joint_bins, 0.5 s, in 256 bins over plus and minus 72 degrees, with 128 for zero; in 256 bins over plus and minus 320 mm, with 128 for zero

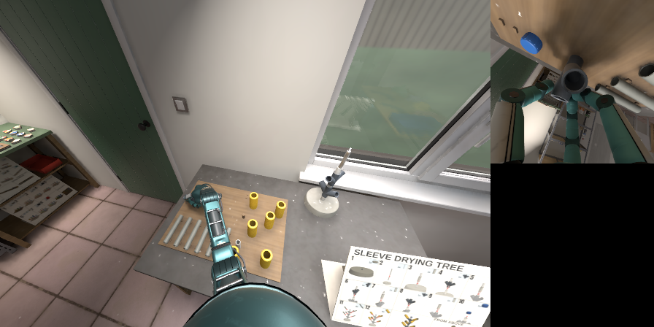R joints -28 23 79 6 -46 -130, 549 353 83, 8 69 -71, -99 12 0, 23, tips 0 -43 154, 7 4 152, -7 4 152. Torso joints 691. Base. Head 8 43. Camera 112 12 791, 72 10 -68, 14 -99 0

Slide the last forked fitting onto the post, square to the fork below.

128 128 128 128 128 128 6 128 137 128 127 128 128 128 128 128 128 128 128 128 128 128
